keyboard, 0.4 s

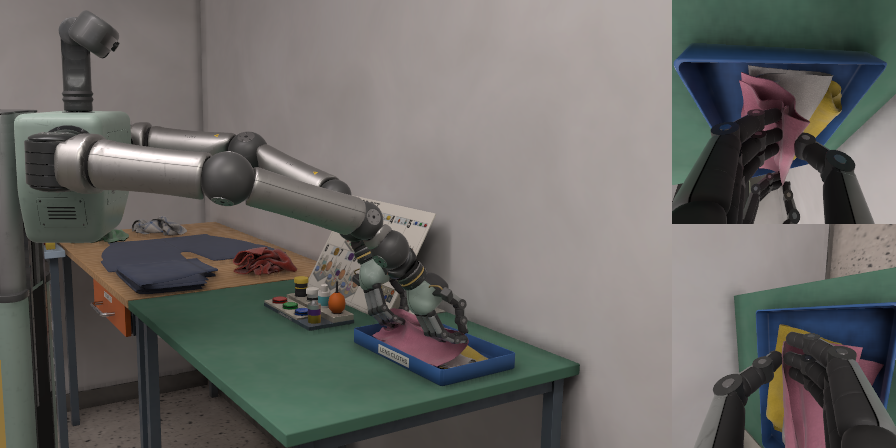R 254 483 1530, 63 77 14, -64 61 -47, 0, tips 0 -10 145, 23 12 147, 0 7 144, -23 12 147. L 145 500 1683, 44 87 -20, 79 -27 54, 1, tips 0 10 144, 23 -12 146, 0 -8 144, -23 -12 147. Base. Camera 566, 0 17 99, 100 0 0

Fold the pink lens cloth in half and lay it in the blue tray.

R> a1 r1 w2 L> a1 w1 x1
